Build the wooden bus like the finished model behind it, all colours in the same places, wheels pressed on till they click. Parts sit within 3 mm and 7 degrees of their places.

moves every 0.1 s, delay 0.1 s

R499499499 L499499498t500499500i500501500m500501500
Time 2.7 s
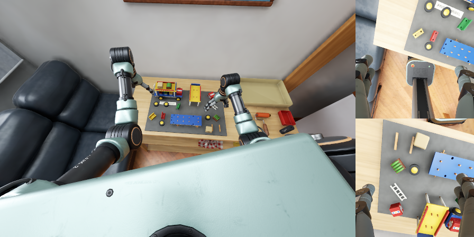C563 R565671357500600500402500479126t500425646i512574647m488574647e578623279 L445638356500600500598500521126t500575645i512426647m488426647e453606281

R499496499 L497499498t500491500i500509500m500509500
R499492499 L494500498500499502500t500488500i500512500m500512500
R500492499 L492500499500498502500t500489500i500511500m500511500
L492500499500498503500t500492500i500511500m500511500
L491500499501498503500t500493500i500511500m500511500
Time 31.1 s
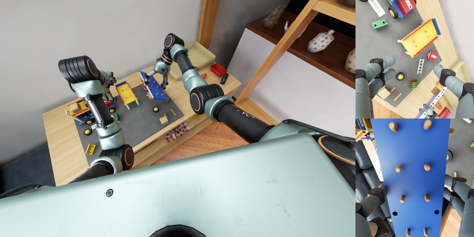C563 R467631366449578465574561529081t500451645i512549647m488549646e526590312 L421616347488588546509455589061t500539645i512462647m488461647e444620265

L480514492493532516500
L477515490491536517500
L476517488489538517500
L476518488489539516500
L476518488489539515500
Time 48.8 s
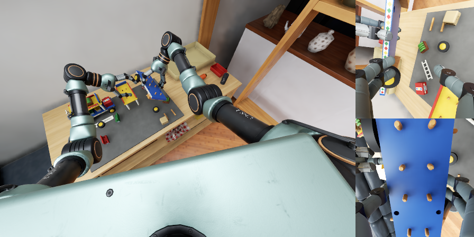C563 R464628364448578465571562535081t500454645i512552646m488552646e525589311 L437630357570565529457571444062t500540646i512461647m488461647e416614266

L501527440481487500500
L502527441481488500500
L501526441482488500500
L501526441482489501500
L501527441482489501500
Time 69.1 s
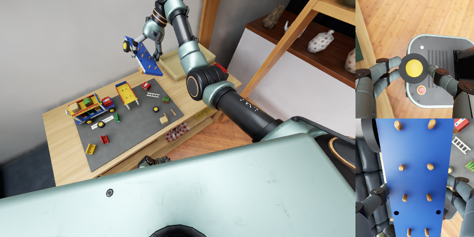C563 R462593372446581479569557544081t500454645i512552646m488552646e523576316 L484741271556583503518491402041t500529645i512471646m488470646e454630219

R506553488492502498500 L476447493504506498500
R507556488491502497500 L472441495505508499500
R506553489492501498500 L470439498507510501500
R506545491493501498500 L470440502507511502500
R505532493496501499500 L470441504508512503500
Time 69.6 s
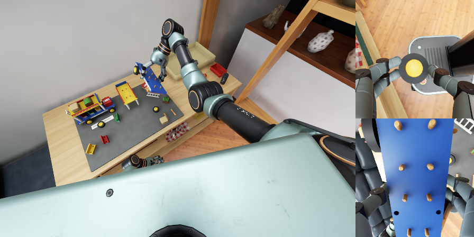C563 R465621367448579469572561533081t500454645i512552646m488552646e525588312 L472714269558582503506499400041t500529645i512471646m488470646e452627199

R503520495497501499500 L470441506508514504500
R501509497 L470442509509516506500
L470445513510517508500
R501498499 L468449519511518511500
L467456524510518513500
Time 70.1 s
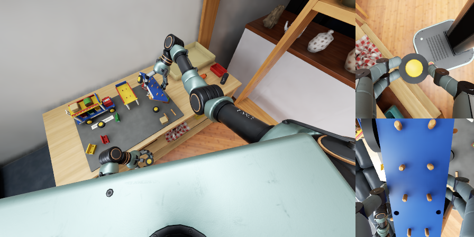C563 R466631365448578465573561529081t500454645i512552646m488552646e527590312 L456685273550587502481513403041t500529645i512471646m488470646e441626194

L465464532510516515500
L462470538509515517500
L461477543508512517500
L463483545506510517500
L464492548504508516500
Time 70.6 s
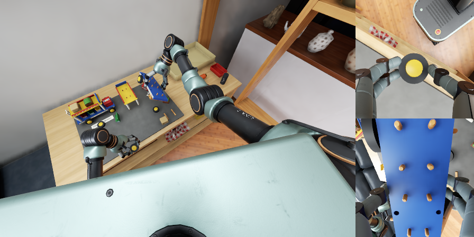C563 R466631365448578465573561529081t500454645i512552646m488552646e527590312 L437668290527596506451519415041t500529645i512471646m488470646e431630209

L466501550501506515500
L474514546498504513500
L484524538495504510500
L492524526495504507500
L497518515497503505500
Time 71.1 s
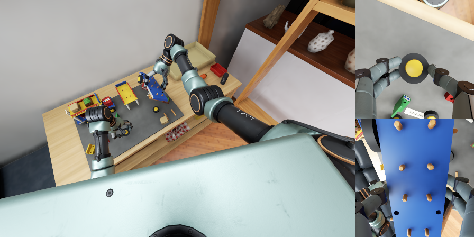C563 R466631365448578465573561529081t500454645i512552646m488552646e527590311 L421671313504600504439506421041t500529645i512471646m488470646e434630235

L500509506499501503500
L501503501
hold
hold
L501503499
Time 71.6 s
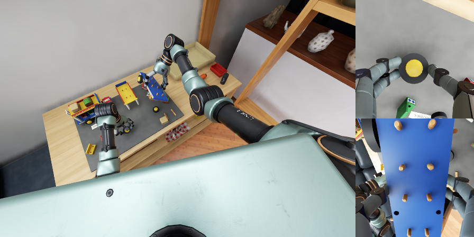C563 R466631365448578465573561529081t500454645i512552646m488552646e526590311 L420676318500600500437500423041t500529645i512471646m488470646e436630240

L501507499t500486496i500511497m500512497
L501510498t500488497i500510498m500510498
L500510499t500489498i500509499
L500509499t500490498i500509498m500509498
L500506499t500491498i500508498
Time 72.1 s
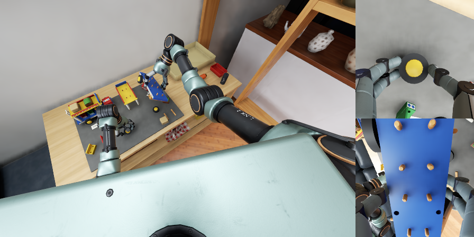C563 R466631365448578465573561529081t500454645i512552646m488552646e526590311 L420680318500600500437500422041t500529646i512471647m488470646e437630240

L501504499m500508498
L501504499i500507499
L501505499t500491498
L501505498t500493499i500505500m500506499
Rt500542489i500464494 Lt500498500i500501500m500502500
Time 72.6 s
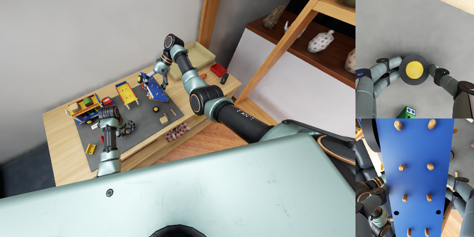C563 R466631365448578465573561529081t500454645i512552646m488552646e526590311 L420683318500600500437500422041t500530646i512472646m488471646e437630240

Lt500501500i500498500m500499500
Lt500502500i500497500m500498500
Lt500503500i500496500m500497500
Lt500504500i500495500m500496500
Lt500505500i500495500
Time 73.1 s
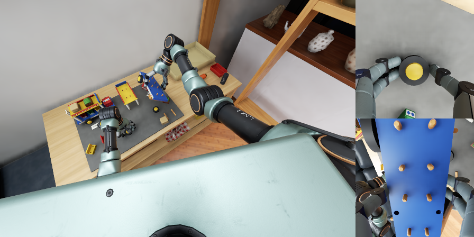C563 R466631365448578465573561529081t500454645i512552646m488552646e526590311 L420684318500600500437500422047t500532646i512469647m488468647e437630239

hold
hold
Lm500499500
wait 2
L499499500
L498500500t500495499i500504500m500504500
L498499500i500505500m500505500
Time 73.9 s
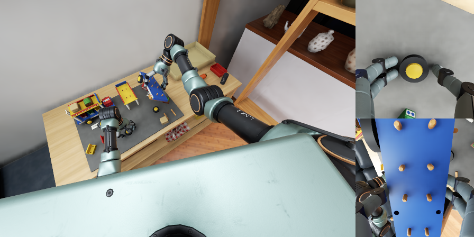C563 R466631365448578465573561529081t500454645i512552646m488552646e526590311 L420684318500600500437500422055t500537646i512465647m488465647e437630239

Lt500495500i500505500m500505500
Lt500495500i500505500m500505500
Lt500495500i500505500m500505500
Lt500499500i500505500m500505500
Lt500492498i500506499m500506499
Lt500476492i500517495m500517495
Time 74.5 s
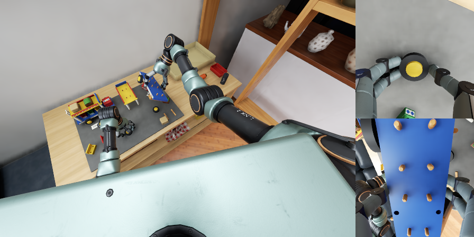C563 R466631365448578465573561529081t500454645i512552646m488552646e526590311 L419684318500600500437500422043t500531646i512471647m488471647e436630240

Lt500463483i500527490m500527490
Lt500461481i500530488m500530488
Lt500461481i500532488m500531488
hold
Lt500462482m500532488
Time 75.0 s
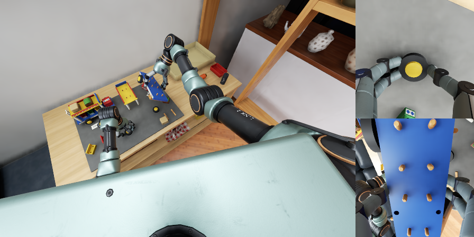C563 R466631365448578465573561529081t500454645i512552646m488552646e527590311 L419684318500600500437500422038t500527644i512472646m488472646e436630240

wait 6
L502492499500500499500
L504482501501501497500
L508468505505501493500
L514457508508502489500
L520447511511503484500
L523443513512504481500
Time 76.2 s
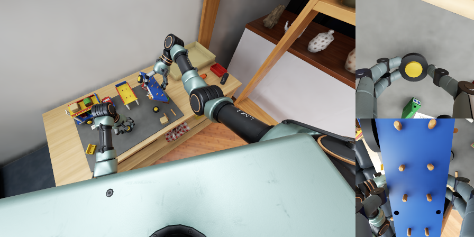C563 R466631365448578465573561529081t500454645i512552646m488552646e526590311 L423673320509599506436511424038t500527644i512472646m488472646e433630239

L525441515513506479500
L527442516513507479500
L528443516513508479500
L530443517513509479500
L531446518513511480500
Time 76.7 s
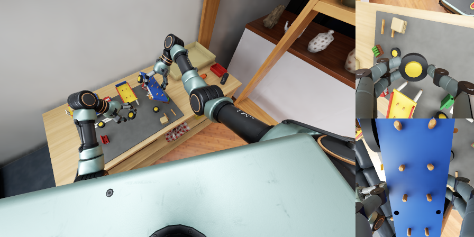C563 R466631365448578465573561529081t500454645i512552646m488552646e527590311 L437644329544587525439548437038t500527644i512472646m488472646e422627243

L533448519512512480500
L532457517511512483500
L531466516509510486500
L526484511506507491500
L519496507
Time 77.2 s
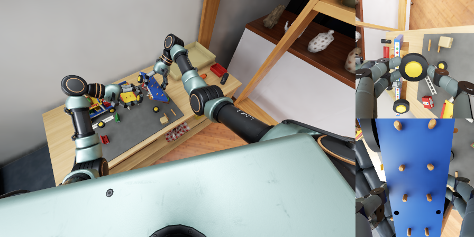C563 R466631365448578465573561529081t500454645i512552646m488552646e527590311 L453620338572563528449576461038t500527644i512472646m488472646e422623254

L510502503501501499500
hold
hold
hold
hold
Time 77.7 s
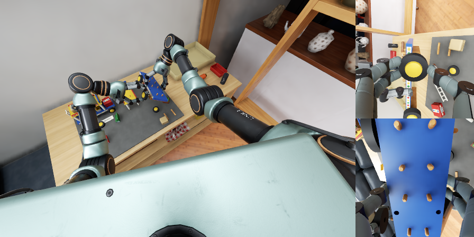C563 R466631365448578465573561529081t500454645i512552646m488552646e526590311 L458619340576560527450579464038t500527644i512472646m488472646e427623256

L501499499501500499500
L502500499
L503502499501499499500
L505504500
L506504501
